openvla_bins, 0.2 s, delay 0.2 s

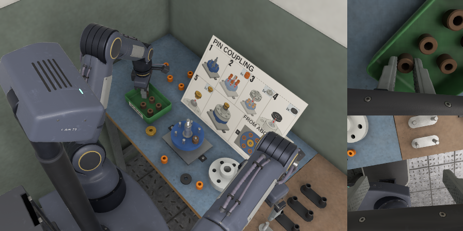R 209 208 911, 0 60 80, 57 66 -49, 110. L -115 -93 1448, 0 60 80, -18 79 -59, 23. Base. Camera 1133, 0 -59 -80

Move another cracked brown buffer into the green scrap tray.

128 128 128 128 128 128 255 128 128 128 128 128 128 78 128 128 128
